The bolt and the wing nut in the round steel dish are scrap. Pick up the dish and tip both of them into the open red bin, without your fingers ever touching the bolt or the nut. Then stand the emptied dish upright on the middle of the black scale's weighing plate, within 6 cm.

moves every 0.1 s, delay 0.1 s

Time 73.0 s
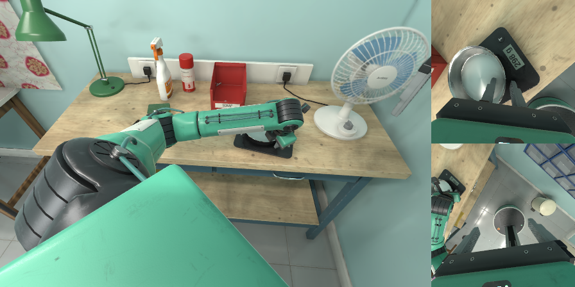C549 R584558301500600500565500424110e627516219 L553651381504592538545533417032e460613357

L504468491500499500540
L504464490500500500540
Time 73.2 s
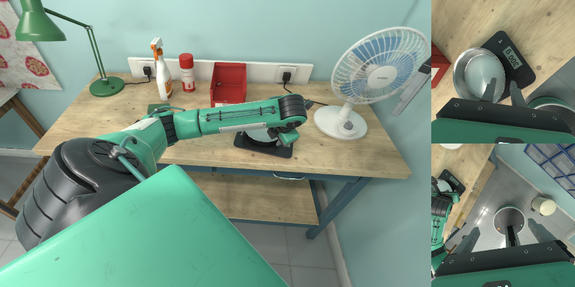C549 R584558301500600500565500424110e627516219 L554645379504592538545533417048e462612358

L504460491500500500540
L503459493500500501533e514481511
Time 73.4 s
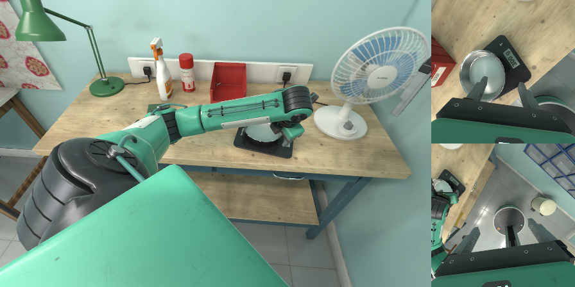C549 R584558301500600500565500424110e627516219 L555639378504592538545533417077e463611359

L501461495e509471515
L500471497e504476512
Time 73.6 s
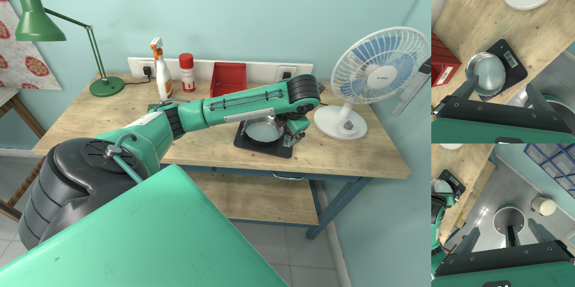C549 R584558301500600500565500424110e627516219 L556630377504592538545533417110e466607361

L499486498e502488506
hold
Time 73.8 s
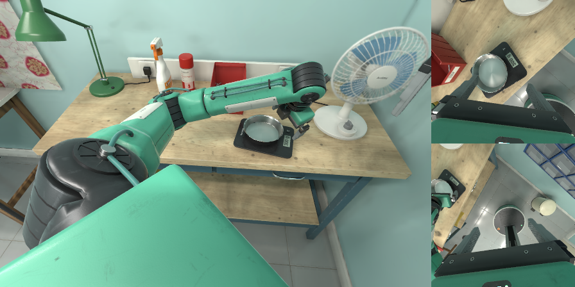C549 R584558301500600500565500424110e627516219 L556623376503592538545533417110e467600364

hold
hold
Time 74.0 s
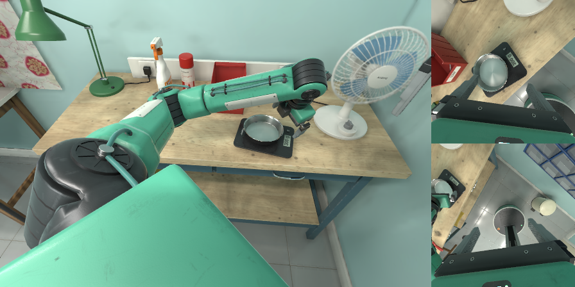C549 R584558301500600500565500424110e627516219 L556622376503592538545533417110e467600365

hold
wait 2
L501500498
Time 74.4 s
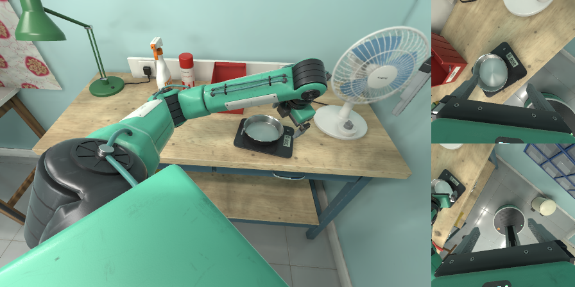C549 R584558301500600500565500424110e627516219 L556622376503592538545533417110e467600364

hold
hold
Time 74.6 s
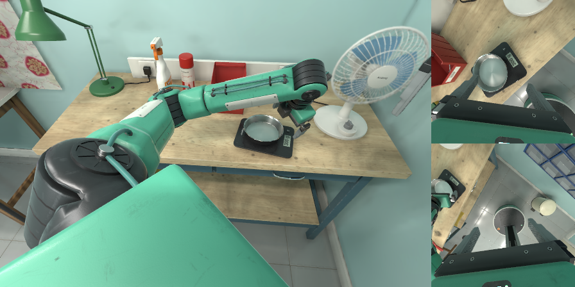C549 R584558301500600500565500424110e627516219 L556623376503592538545533417110e467600364

L499498499
hold
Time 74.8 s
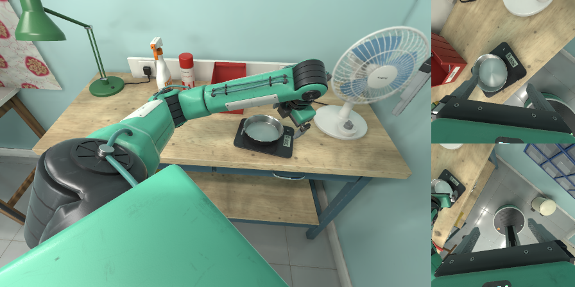C549 R584558301500600500565500424110e627516219 L556623376503592538545533417110e467600364

hold
hold
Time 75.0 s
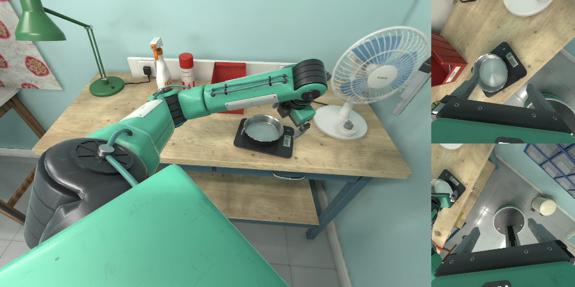C549 R584558301500600500565500424110e627516219 L556623376503592538545533417110e467600364

hold
hold
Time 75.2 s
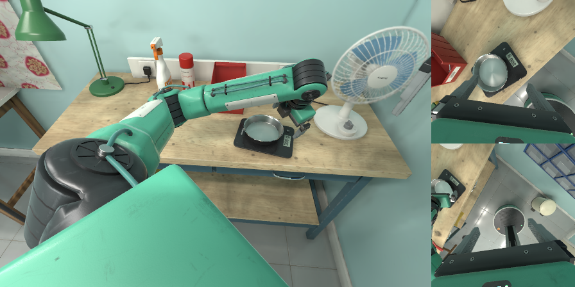C549 R584558301500600500565500424110e627516219 L556623376503592538545533417110e467600364

hold
L500499498
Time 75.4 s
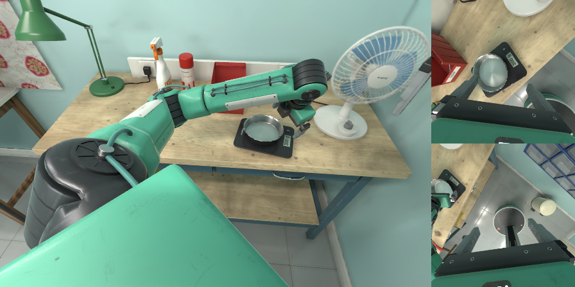C549 R584558301500600500565500424110e627516219 L556623376503592538545533417110e467600364

hold
hold
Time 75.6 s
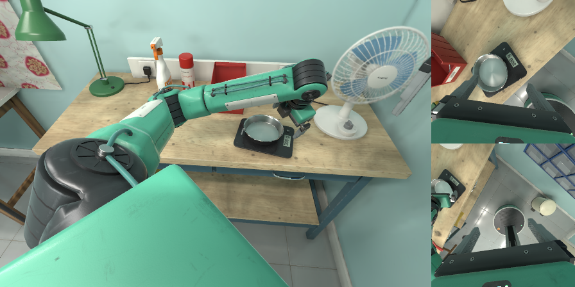C549 R584558301500600500565500424110e627516219 L556623376503592538545533417110e467600364

done
